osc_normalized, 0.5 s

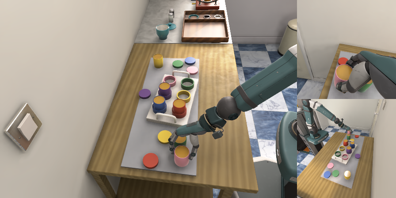R 500 287 88, 4 50 -87, 100 -7 0, 49, tips 15 14 124, 21 78 125, 4 78 125. Base. Camera 400 683 806, 32 -62 -72, -92 -37 -10

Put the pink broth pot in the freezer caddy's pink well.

[0.198, -0.450, 0.428, 0.001, 0.000, -0.241, 0.30, 0.000, 0.000, 0.000, 0.000, 0.000, 0.000, 0.000, 0.000, 0.000, 0.000, 0.000, 0.000]
